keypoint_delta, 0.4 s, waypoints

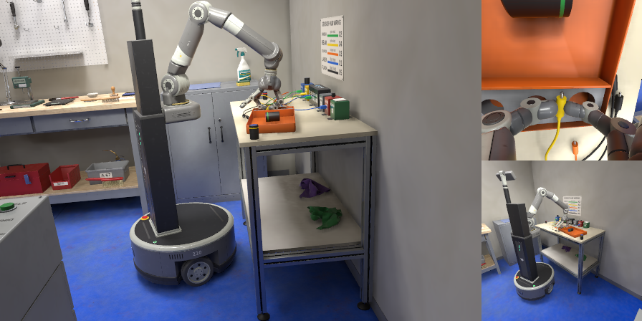R 106 377 2031, -14 99 6, -98 -15 10, 7, tips 0 -18 158, 30 126 155, 0 13 160, -30 124 157. Base. Camera 1274, -2 30 95, 100 8 0

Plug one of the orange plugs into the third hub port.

R500502500512503499486499501t500494500i500500501m500508500r500501500 B500500500
